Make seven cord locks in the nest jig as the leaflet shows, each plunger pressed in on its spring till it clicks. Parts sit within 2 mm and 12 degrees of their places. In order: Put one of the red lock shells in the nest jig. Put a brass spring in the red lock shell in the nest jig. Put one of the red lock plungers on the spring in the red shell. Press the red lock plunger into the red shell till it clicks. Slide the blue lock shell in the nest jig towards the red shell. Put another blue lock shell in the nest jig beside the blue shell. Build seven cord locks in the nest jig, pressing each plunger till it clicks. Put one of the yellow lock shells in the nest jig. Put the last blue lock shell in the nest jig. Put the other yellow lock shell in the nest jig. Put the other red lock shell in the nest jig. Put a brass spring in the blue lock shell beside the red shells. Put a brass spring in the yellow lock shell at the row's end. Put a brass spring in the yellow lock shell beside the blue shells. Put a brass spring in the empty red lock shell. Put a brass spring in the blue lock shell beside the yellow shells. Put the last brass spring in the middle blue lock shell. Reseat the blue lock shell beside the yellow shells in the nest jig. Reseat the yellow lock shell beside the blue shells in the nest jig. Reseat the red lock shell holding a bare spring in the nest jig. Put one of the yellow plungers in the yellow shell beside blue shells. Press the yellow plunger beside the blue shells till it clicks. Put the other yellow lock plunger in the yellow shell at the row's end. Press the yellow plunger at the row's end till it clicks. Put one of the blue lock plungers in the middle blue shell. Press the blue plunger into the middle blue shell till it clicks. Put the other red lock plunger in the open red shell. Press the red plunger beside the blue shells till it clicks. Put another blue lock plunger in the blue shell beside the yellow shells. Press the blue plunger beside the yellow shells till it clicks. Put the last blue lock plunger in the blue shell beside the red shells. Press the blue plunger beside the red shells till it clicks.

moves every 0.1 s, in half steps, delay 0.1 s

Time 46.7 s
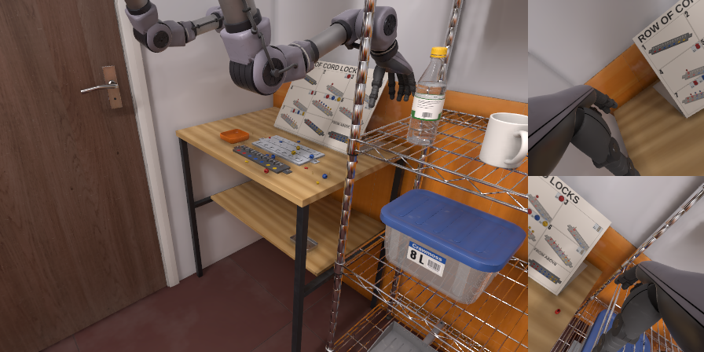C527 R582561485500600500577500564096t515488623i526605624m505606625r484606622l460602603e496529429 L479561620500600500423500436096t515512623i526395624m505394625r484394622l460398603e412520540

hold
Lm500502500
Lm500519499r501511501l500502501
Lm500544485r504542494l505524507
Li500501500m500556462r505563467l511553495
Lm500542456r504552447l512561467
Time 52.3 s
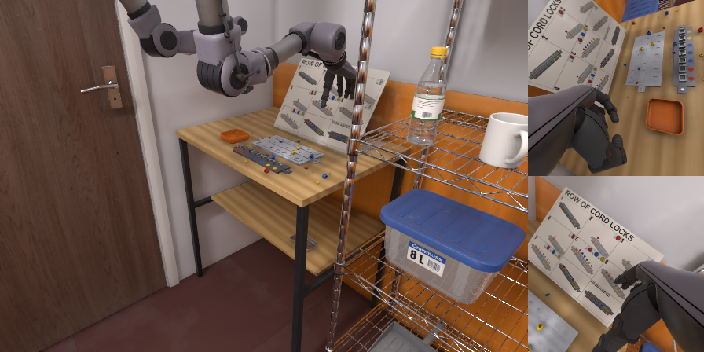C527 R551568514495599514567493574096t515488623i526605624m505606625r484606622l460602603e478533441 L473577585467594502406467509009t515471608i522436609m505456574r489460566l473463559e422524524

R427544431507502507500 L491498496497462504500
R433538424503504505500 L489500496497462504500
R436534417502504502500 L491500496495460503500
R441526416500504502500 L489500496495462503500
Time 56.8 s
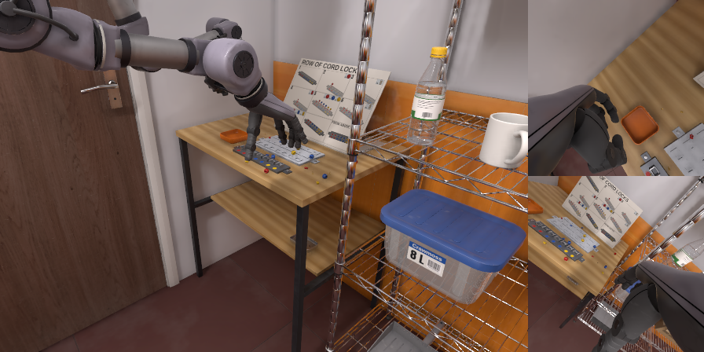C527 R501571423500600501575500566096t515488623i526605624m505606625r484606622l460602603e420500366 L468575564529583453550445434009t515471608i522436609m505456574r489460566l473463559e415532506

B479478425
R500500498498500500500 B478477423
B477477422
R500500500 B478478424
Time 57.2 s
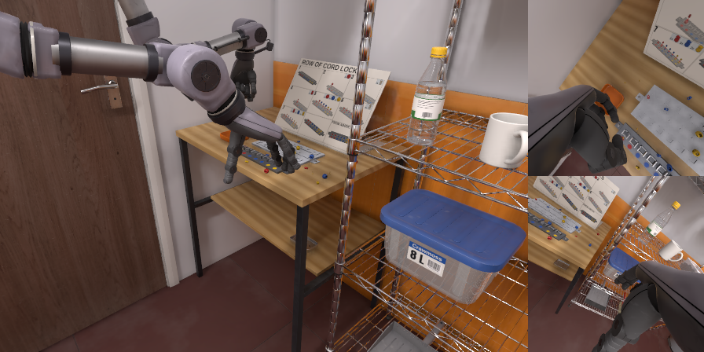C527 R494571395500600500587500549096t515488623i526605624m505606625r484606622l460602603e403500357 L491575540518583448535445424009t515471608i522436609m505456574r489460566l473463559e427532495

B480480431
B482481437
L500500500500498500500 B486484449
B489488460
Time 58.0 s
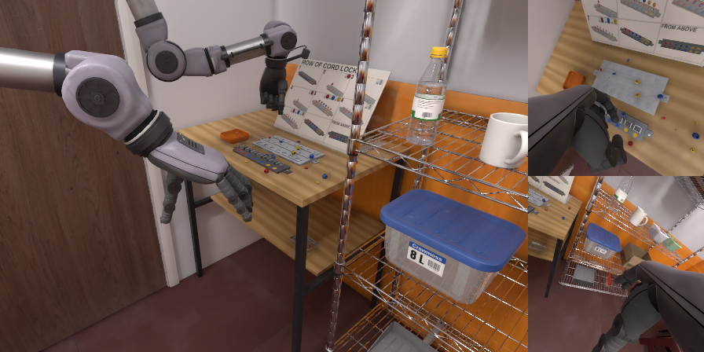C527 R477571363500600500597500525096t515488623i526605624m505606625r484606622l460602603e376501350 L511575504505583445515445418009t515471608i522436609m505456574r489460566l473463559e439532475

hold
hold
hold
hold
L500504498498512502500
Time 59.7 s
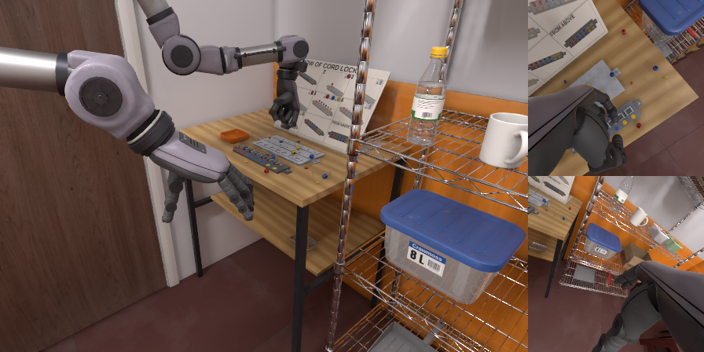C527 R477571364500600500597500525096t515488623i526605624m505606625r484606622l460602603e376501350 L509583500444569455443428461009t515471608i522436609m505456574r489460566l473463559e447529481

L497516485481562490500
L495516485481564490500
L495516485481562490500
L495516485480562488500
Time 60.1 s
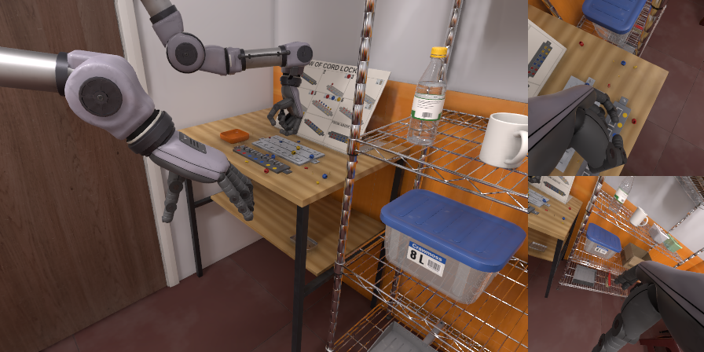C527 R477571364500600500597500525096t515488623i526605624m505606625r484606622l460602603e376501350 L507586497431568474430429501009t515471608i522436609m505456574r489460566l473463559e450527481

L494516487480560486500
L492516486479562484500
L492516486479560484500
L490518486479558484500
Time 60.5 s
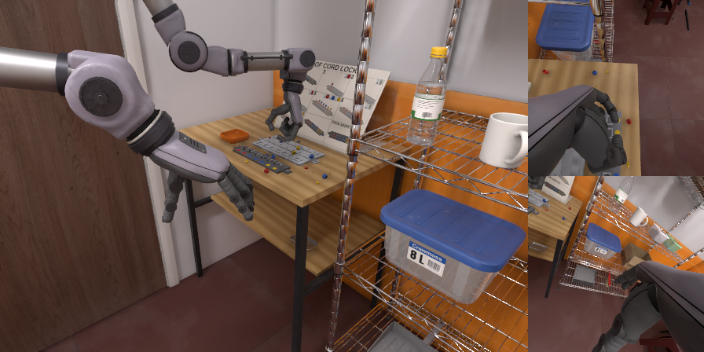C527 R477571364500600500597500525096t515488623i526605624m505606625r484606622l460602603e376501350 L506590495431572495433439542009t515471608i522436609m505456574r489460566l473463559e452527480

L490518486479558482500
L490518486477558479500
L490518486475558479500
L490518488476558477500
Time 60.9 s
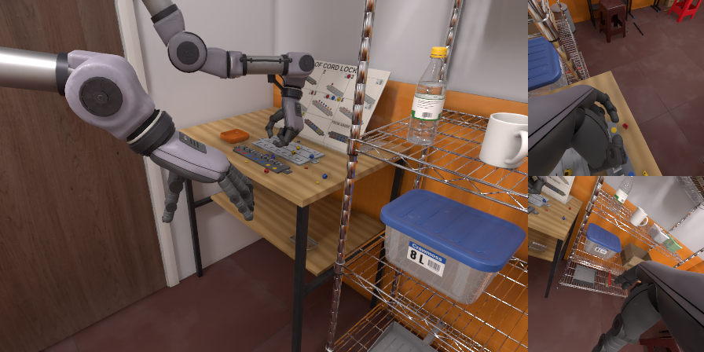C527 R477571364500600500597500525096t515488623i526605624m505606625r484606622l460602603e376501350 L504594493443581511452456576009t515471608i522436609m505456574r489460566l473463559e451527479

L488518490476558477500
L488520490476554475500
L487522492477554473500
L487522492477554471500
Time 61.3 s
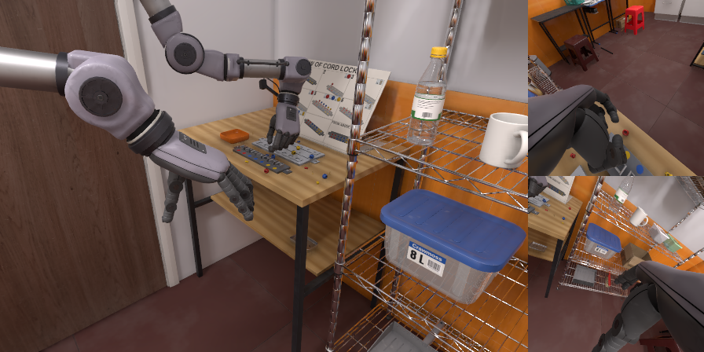C527 R477571364500600500597500525096t515488623i526605624m505606625r484606622l460602603e376501350 L503598490463592515482477596009t515471608i522436609m505456574r489460566l473463559e449528479

L487524492477554471500
L489526492477548473500
L491528494478542476500
L493528497484532479500
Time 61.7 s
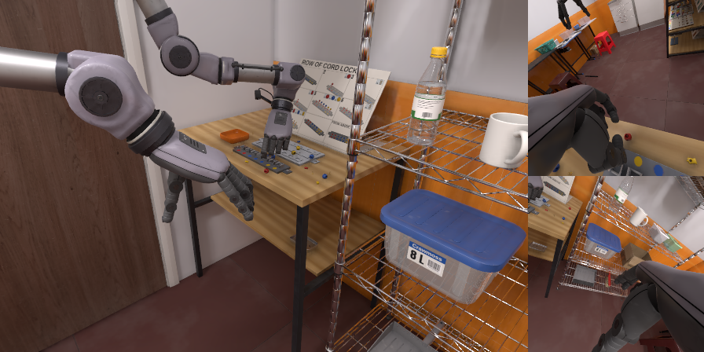C527 R477571364500600500597500525096t515488623i526605624m505606625r484606622l460602603e376501350 L501604488487599508516494598009t515471608i522436609m505456574r489460566l473463559e446529479

L494526497489524484500
L496518497494514491500
L500508500
hold
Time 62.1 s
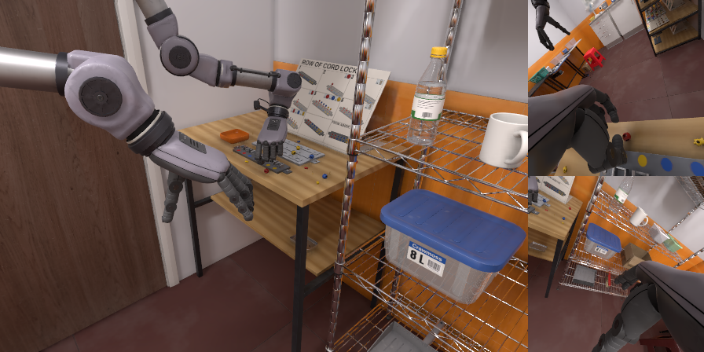C527 R477571364500600500597500525096t515488623i526605624m505606625r484606622l460602603e376501350 L501609487500600500534500594009t515471608i522436609m505456574r489460566l473463559e446529481

hold
hold
L500510500500492500500
L498520500500488500500
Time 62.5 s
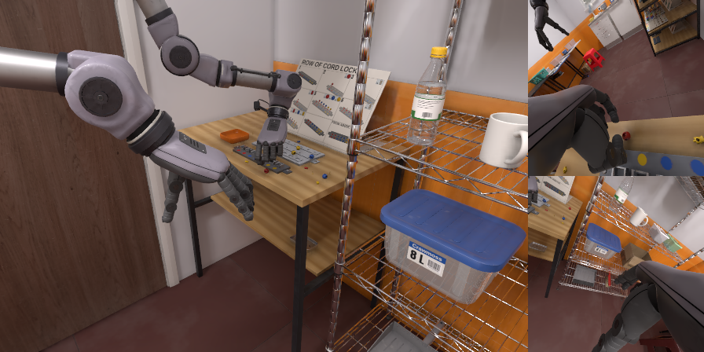C527 R477571364500600500597500525096t515488623i526605624m505606625r484606622l460602603e376501350 L501609487500600500534500594009t515471608i522436609m505456574r489460566l473463559e446529481

L498524500500490500500
L500520500
L502516500
L498514500
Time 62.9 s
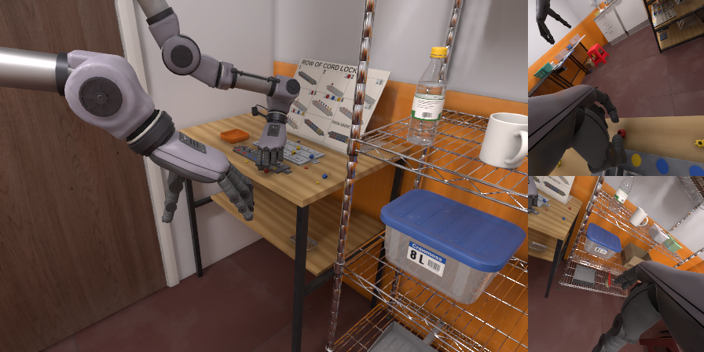C527 R477571364500600500597500525096t515488623i526605624m505606625r484606622l460602603e376501350 L501614487500600500528500596009t515471608i522436609m505456574r489460566l473463559e447529482

L498512500
L500508500
hold
hold
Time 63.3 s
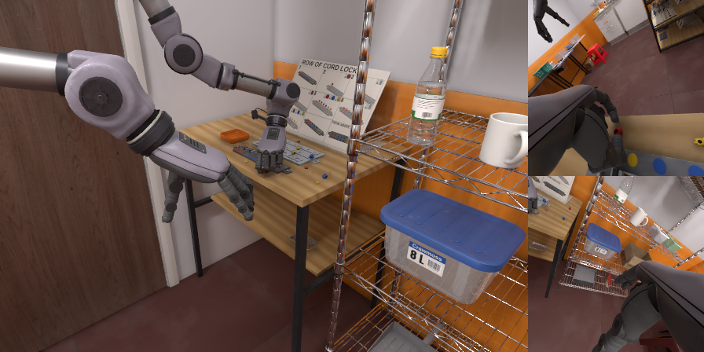C527 R477571364500600500597500525096t515488623i526605624m505606625r484606622l460602603e376501350 L500616487500600500528500596009t515471608i522436609m505456574r489460566l473463559e448528482

Lt500498500i500502500
Lt500495500i499505500
Lt500495500
Li499505500
Lt500498500i499505500
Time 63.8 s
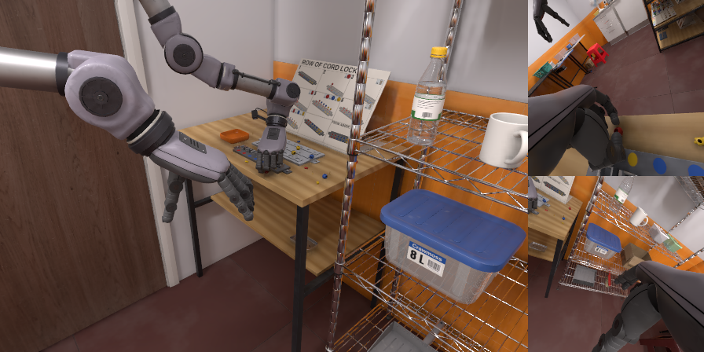C527 R477571364500600500597500525096t515488623i526605624m505606625r484606622l460602603e376501350 L500616487500600500528500596003t515466608i522441610m505456574r489460566l473463559e448528482

Lt500498500i500505500
Lt500497500i500505500
Lt500500499i500501499
Lt501498498i500503497m500500497r500500498l500499498
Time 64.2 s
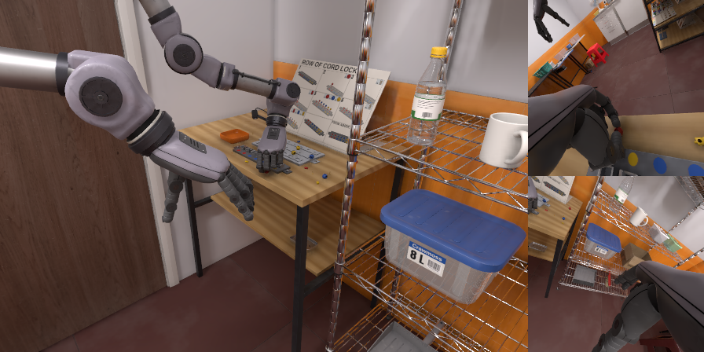C527 R477571364500600500597500525096t515488623i526605624m505606625r484606622l460602603e376501350 L501616487500600500528500596000t515465609i522445611m505456574r489460566l473463559e448528482

Lr500500497l500500497
Lt501496499i500504499m500500497
Lm500500497r500500497l500500498
Lm500500497r500500497l500499498
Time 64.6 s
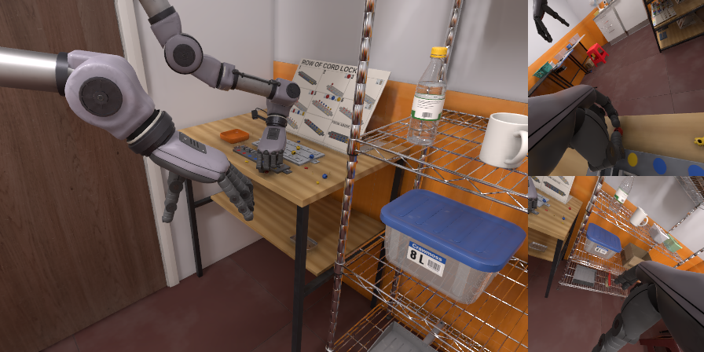C527 R477571364500600500597500525096t515488623i526605624m505606625r484606622l460602603e376501350 L500616487500600500528500596000t515466608i522445610m505456571r489460563l473463557e448528482

Li500504498m500500497
Lm500500497r500499497l500499498
L500498500
L500488500
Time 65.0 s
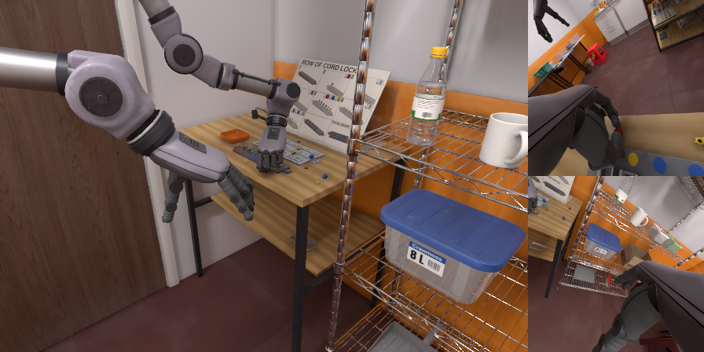C527 R477571364500600500597500525096t515488623i526605624m505606625r484606622l460602603e376501350 L501616487500600500528500596000t515466609i522445610m505456567r488459560l473461554e448528482

L497476504
L490466519500506502500
L480460539500512502500
L471464566500518500500
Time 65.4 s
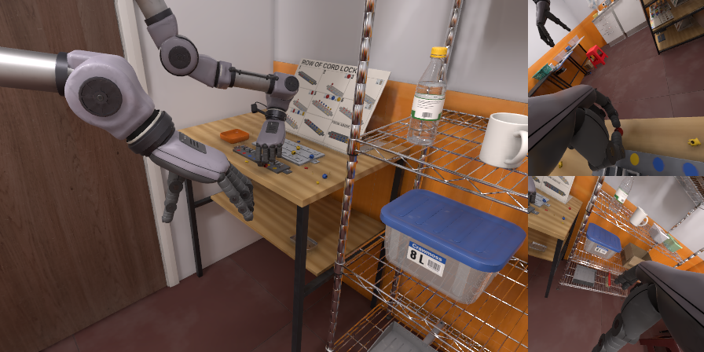C527 R477571364500600500597500525096t515488623i526605624m505606625r484606622l460602603e376501350 L499610490500600500531500595000t515466609i522445610m505456567r488459559l473461554e445529482

L462474584500524500500
L456486593500526502500
L457490598500526502500
L458498596500526500500
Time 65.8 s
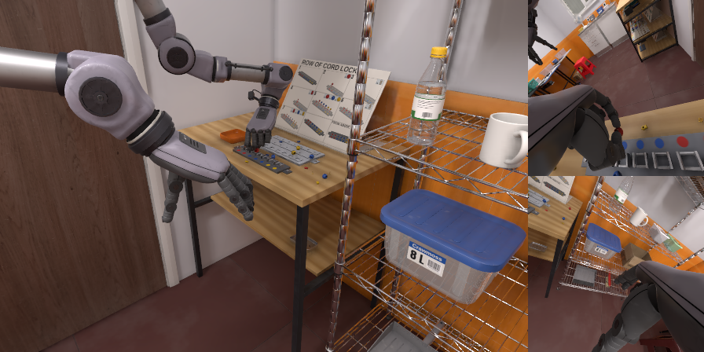C527 R477571364500600500597500525096t515488623i526605624m505606625r484606622l460602603e376501350 L491605507500600500546500589000t515466609i522445610m505456567r488459559l473461554e441529491

L456504593500528500500
L459510588500526502500
L467514577500522502500
L476518554502516500500
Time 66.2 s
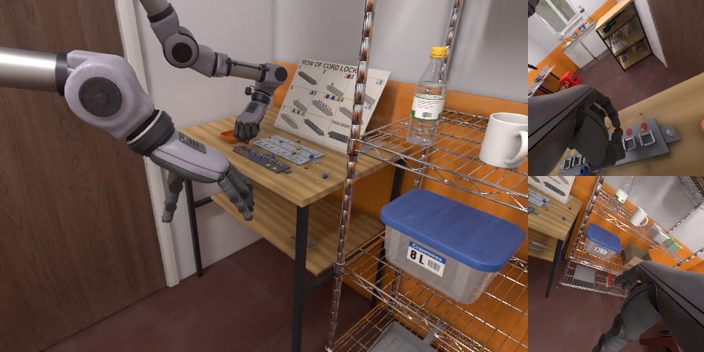C527 R477571364500600500597500525096t515488623i526605624m505606625r484606622l460602603e376501350 L483606526499600499562501579000t515466609i522445610m505456567r488459559l473461554e442527502

L486518530502508500500
L494514511
L499506504
hold
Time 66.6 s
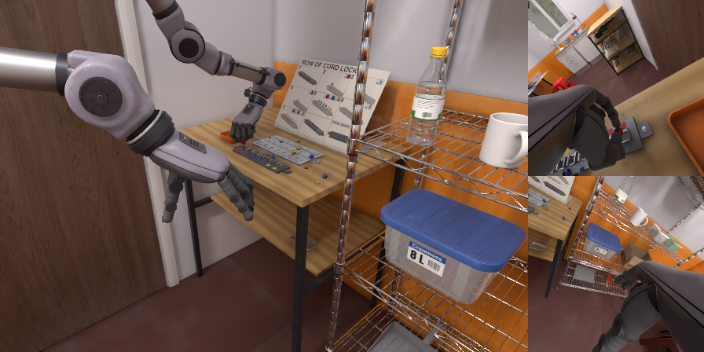C527 R477571364500600500597500525096t515488623i526605624m505606625r484606622l460602603e376501350 L480609532499600500566501575000t515466609i522445610m505456567r488459559l473461554e445524505

hold
hold
hold
L500502500500502500500
L500506500
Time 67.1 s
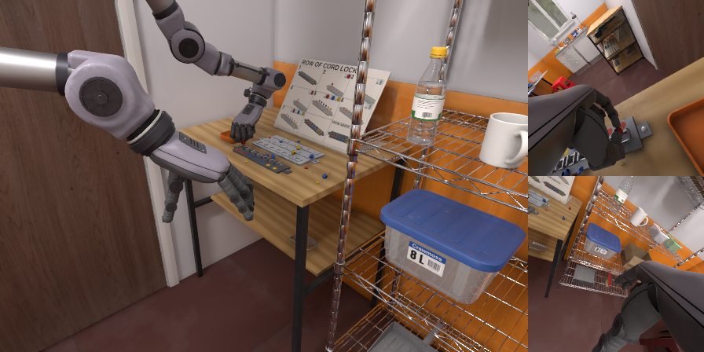C527 R477571364500600500597500525096t515488623i526605624m505606625r484606622l460602603e376501350 L480610532499600500566500575000t515466609i522445610m505456567r488459559l473461554e445524505

L500510500
L500510500
L500510500
L500510500
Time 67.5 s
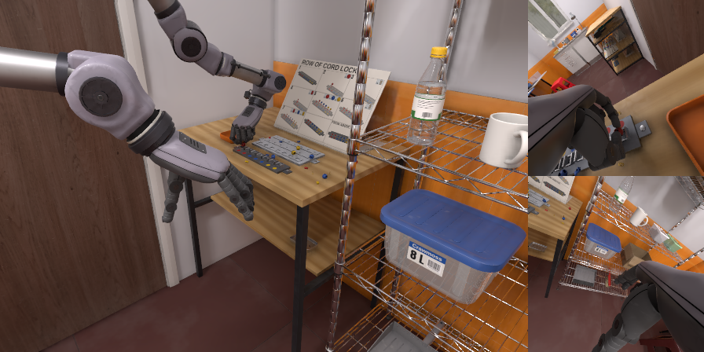C527 R477571364500600500597500525096t515488623i526605624m505606625r484606622l460602603e376501350 L480612532499600500567500575000t515466609i522445610m505456567r488459559l473461554e448523505

L500510500
L500510502
L502506502
L500504500t500498499i500502498
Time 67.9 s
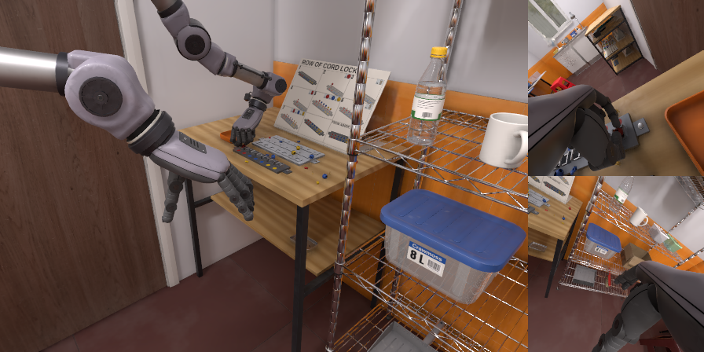C527 R477571364500600500597500525096t515488623i526605624m505606625r484606622l460602603e376501350 L480614532499600500567500575000t515466609i522445610m505456567r488459559l473461554e450522505

Lt500499500i500501500
L500500500t500501500i500499500
hold
Lt500502500i500498500
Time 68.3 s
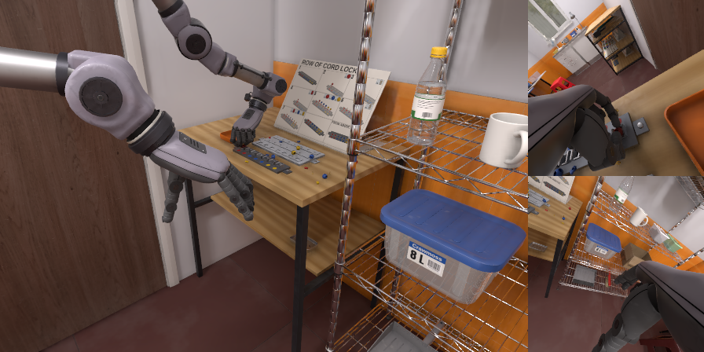C527 R477571364500600500597500525096t515488623i526605624m505606625r484606622l460602603e376501350 L480614532499600500567500575001t515466609i522445610m505456567r488459559l473461554e450522505

Lt500503500i500495500m500500502r500501502l500500502
Lt500504500i500494500m500500505r500501504l500501504
Lt500502500m500500506r500501505l500501504
Lr500500504l500501503
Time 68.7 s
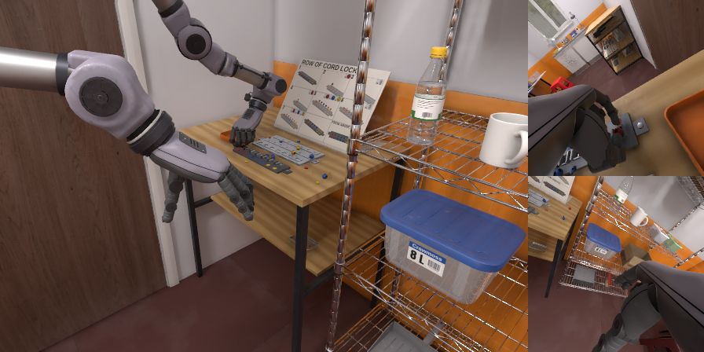C527 R477571364500600500597500525096t515488623i526605624m505606625r484606622l460602603e376501350 L480614532499600500567500575006t515469608i522439610m505457570r489460562l473462557e450522505

L500498500m500500503r500500503l500500502
L500494500
L500488500
L500480500r500500501
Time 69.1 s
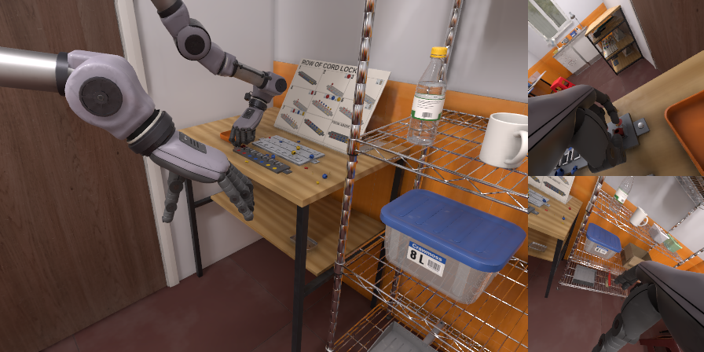C527 R477571364500600500597500525096t515488623i526605624m505606625r484606622l460602603e376501350 L480613532499600500567500575007t515470609i522438610m505457574r489460565l473462559e449522505

L500478500
L498482500
hold
L500496500
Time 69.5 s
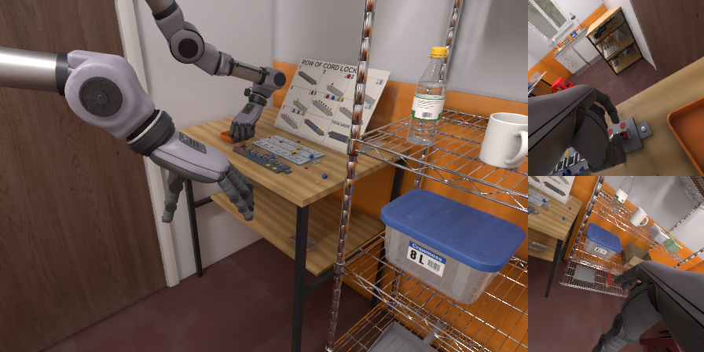C527 R477571364500600500597500525096t515488623i526605624m505606625r484606622l460602603e376501350 L480609532499600500567500575007t515470609i522438610m505457574r489460566l473462559e445524505

hold
hold
L500498500
L500488500500498500500
L498478498500494500500t500498500i500502500
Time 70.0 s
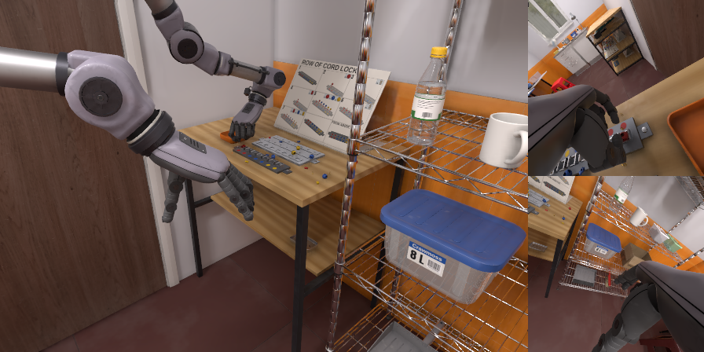C527 R477571364500600500597500525096t515488623i526605624m505606625r484606622l460602603e376501350 L480608532499600500567500575007t515470609i522438610m505457574r489460566l473462559e444524505

L495476495500480500500t501498499i500502499
L491480494500464500500t501496499i500504498m500500497r500500497l500500498
L489484494500450500500t500501500i500501500m500500501r500501500l500500501
L485490491498442500500t500499499i500502499m500500499r500500499l500501500
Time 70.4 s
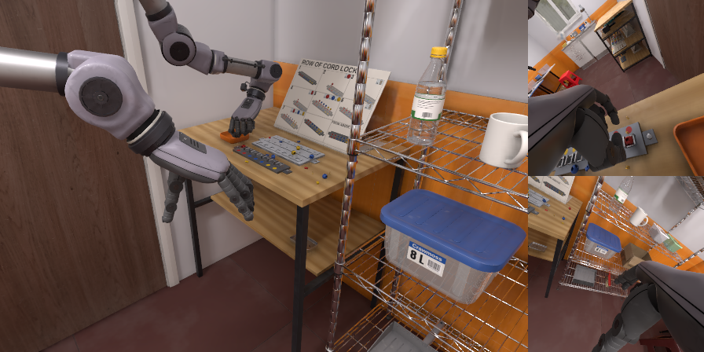C527 R477571364500600500597500525096t515488623i526605624m505606625r484606622l460602603e376501350 L479604531499600501556500583004t516468608i522440609m505457573r489460566l473462559e437526507

L486496489498438498500t500500501i500499501m500500502r500500502l500500501
L486498489498436498500
L486500489498438498500t500500501r500500501
L486504489498438498500
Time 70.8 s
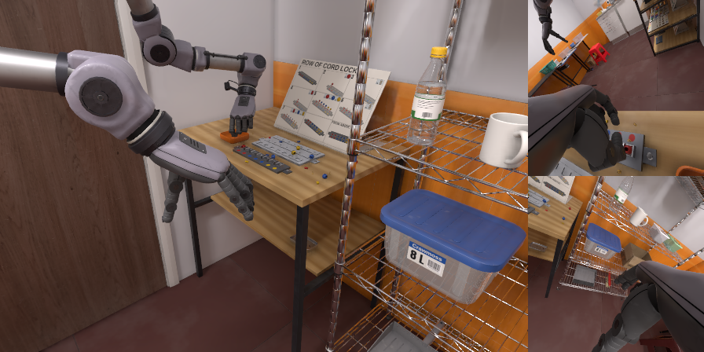C527 R477571364500600500597500525096t515488623i526605624m505606625r484606622l460602603e376501350 L477602529499600500516500599003t516467608i522441609m505457574r489460566l473462559e422526513

L486510489498436498500
L486514489498436500500
L486518489500442498500
L489522492500448498500
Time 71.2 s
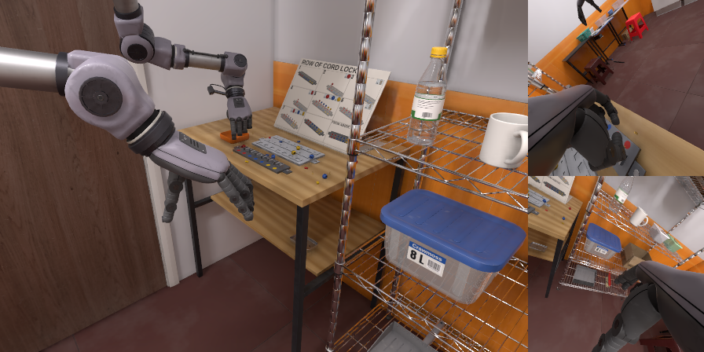C527 R477571364500600500597500525096t515488623i526605624m505606625r484606622l460602603e376501350 L474604527499600500472500596003t516467609i522440610m505457574r489460566l473462559e406524516

L491526494500460498500
L494528497500472498500
L496520497500486498500
L498512498
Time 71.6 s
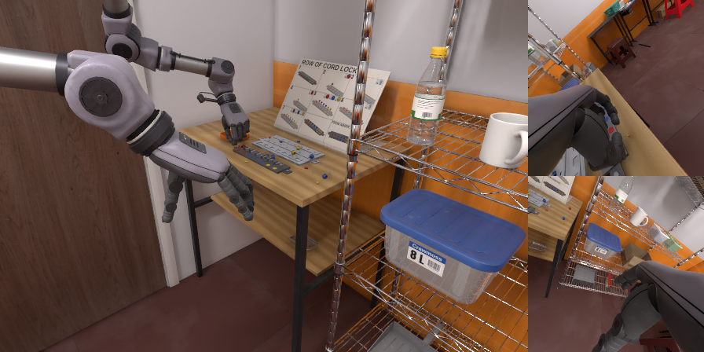C527 R477571364500600500597500525096t515488623i526605624m505606625r484606622l460602603e376501350 L472609526500600500445500584003t516467609i522440610m505457574r489460566l473462559e398524514

hold
hold
hold
L500508502
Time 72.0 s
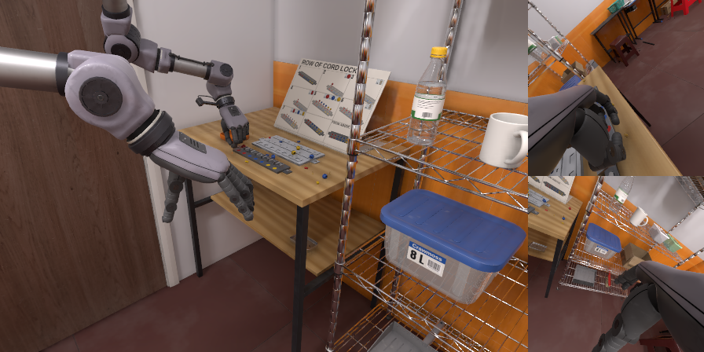C527 R477571364500600500597500525096t515488623i526605624m505606625r484606622l460602603e376501350 L472610525500600500443500582003t516467609i522440610m505457574r489460566l473462559e398524513

L500516502
L500520500
L498520500
L498518500
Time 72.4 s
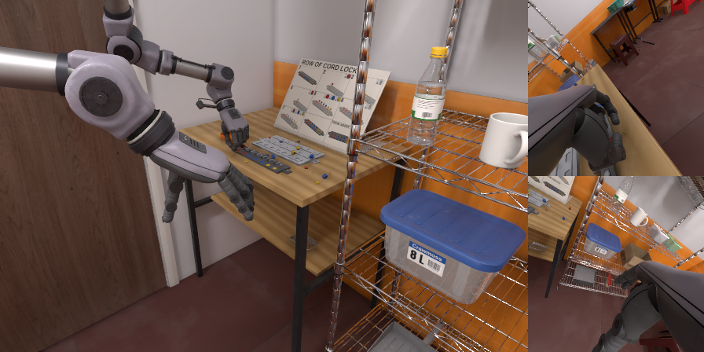C527 R477571364500600500597500525096t515488623i526605624m505606625r484606622l460602603e376501350 L471614526500600500443500582003t516467609i522440610m505457574r489460566l473462559e400525512

L500514500
L500508500
L500506500
hold
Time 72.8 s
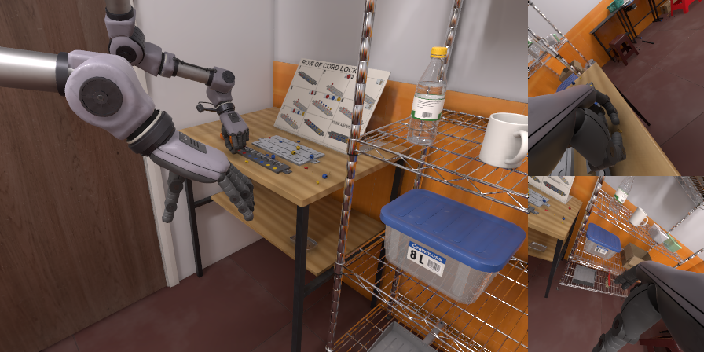C527 R477571364500600500597500525096t515488623i526605624m505606625r484606622l460602603e376501350 L471616526500600500443500582003t516467609i522440610m505457574r489460566l473462559e402526512

hold
hold
Lt500496500i500504500
Lt500495500i500505500
Lt500495500i500505500
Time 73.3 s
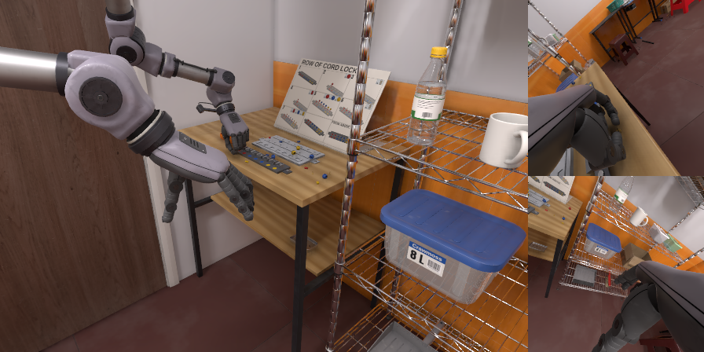C527 R477571364500600500597500525096t515488623i526605624m505606625r484606622l460602603e376501350 L471616525500600500443500582001t516465609i522442610m505457574r489460566l473462559e402526511

Lt500496500i500505500
Lt500497500i500505500
Lt500497500
Lt500500499i500501499
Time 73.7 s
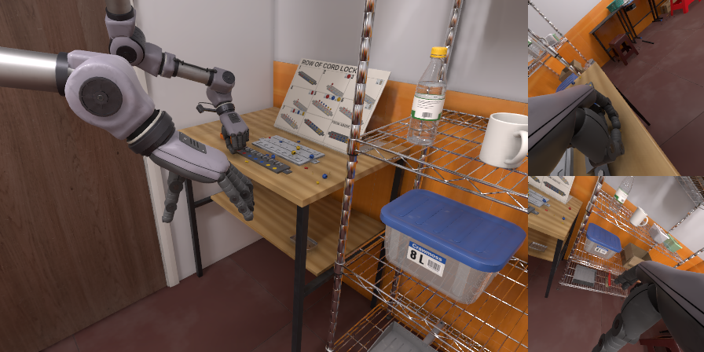C527 R477571364500600500597500525096t515488623i526605624m505606625r484606622l460602603e376501350 L471616526500600500443500582000t516461609i521448610m505457574r489460566l473462559e402526511

Lt500497498i500503498m500500498r500500499l500500499
Li500503497m500500497r500500497l500500497
Li500504498m500500497
Lm500500497r500500497
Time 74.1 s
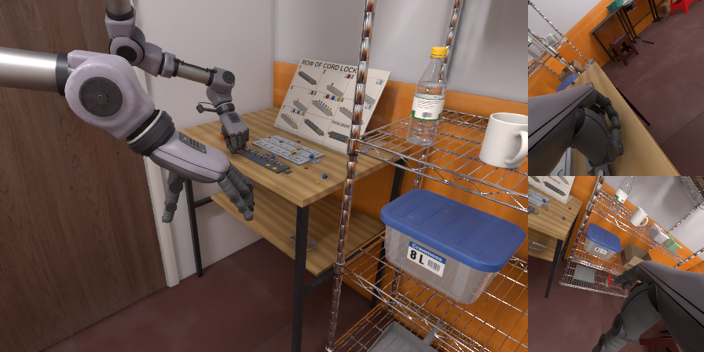C527 R477571364500600500597500525096t515488623i526605624m505606625r484606622l460602603e376501350 L471616526500600500443500582000t515461609i521448610m505457572r489460564l473462557e402526511

L500494500m500500497r500500497l500500498
L500480500t501496498m500500497
L507468505500494502500m500500497r500499497l500499498
L519462516500484502500
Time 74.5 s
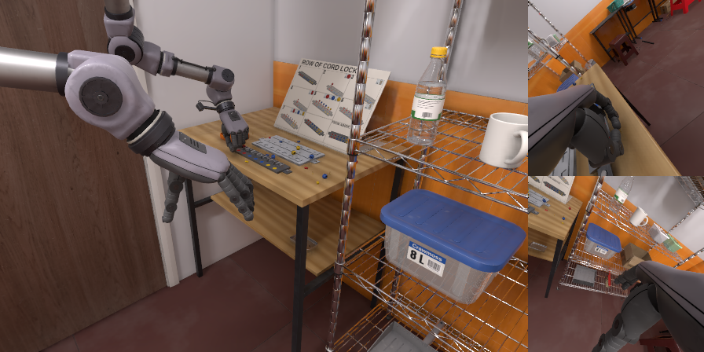C527 R477571364500600500597500525096t515488623i526605624m505606625r484606622l460602603e376501350 L471614526500600500443500582000t515461609i521448610m505456569r489460561l473462555e401525512

L532464524500476500500
L537472531500472500500
L535482529500472500500
L530490522500478500500
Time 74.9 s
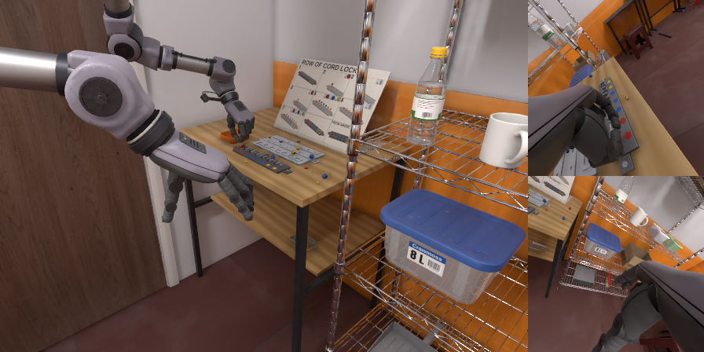C527 R477571364500600500597500525096t515488623i526605624m505606625r484606622l460602603e376501350 L479607531499600500428499570000t515461609i521448610m505456567r488459559l473461554e400523516

L520494514500486500500
L511496508
L502498502500498498500
L500500500
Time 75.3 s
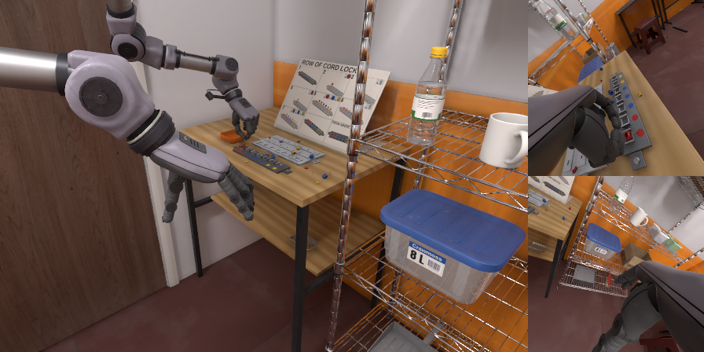C527 R477571364500600500597500525096t515488623i526605624m505606625r484606622l460602603e376501350 L481606533499600500424499565000t515461609i521448610m505456567r488459559l473461554e402523516

hold
hold
hold
L498506500
L498510498
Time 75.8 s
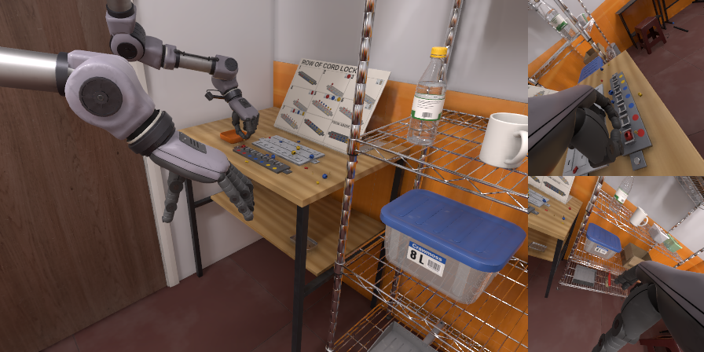C527 R477571364500600500597500525096t515488623i526605624m505606625r484606622l460602603e376501350 L481606533500600500424500565000t515461609i521448610m505456567r488459559l473461554e401523516

L499514496
L501516496
L500518498
L500516500
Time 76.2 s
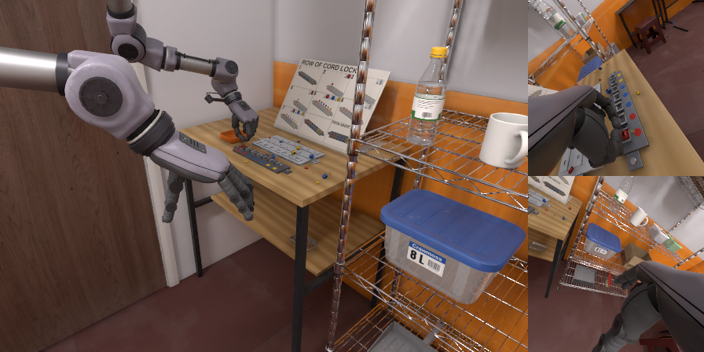C527 R477571364500600500597500525096t515488623i526605624m505606625r484606622l460602603e376501350 L481609533500600500424500565000t515461609i521448610m505456567r488459559l473461554e402524515

L500512500
L500510500
hold
L498504500
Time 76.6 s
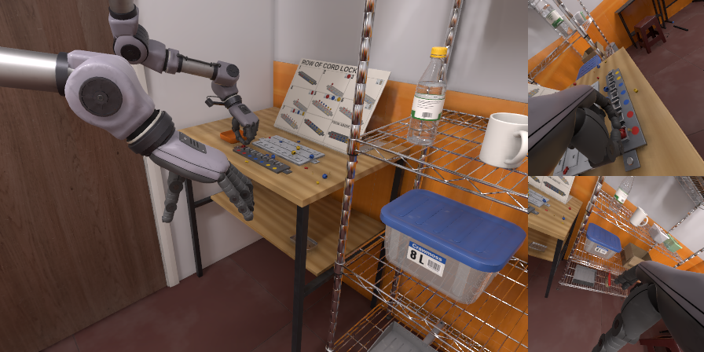C527 R477571364500600500597500525096t515488623i526605624m505606625r484606622l460602603e376501350 L481612533500600500424500565000t515461609i521448610m505456567r488459559l473461554e404525514

hold
L500502500
hold
hold
